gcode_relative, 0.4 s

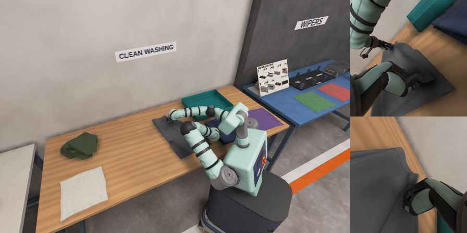R 732 -146 16, -8 -18 -98, 91 -41 0, 4, tips 14 36 100, 17 51 103, 3 54 103. L 401 -92 24, 0 0 -100, -98 22 0, 0, tips 14 -37 102, 17 -50 105, 1 -46 104. Base. Camera 33 744 1064, 45 -61 -65, -81 -58 -2

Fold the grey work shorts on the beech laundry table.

T1 G91 G1 X0.0 Y0.0 Z0.0 A0.0 B0.0 C0.0 S3.7
T1 M100 (thumb) -3.0 -22.8 9.6
T1 M100 (index) 1.1 12.1 6.1
T1 M100 (middle) 0.0 3.4 3.0
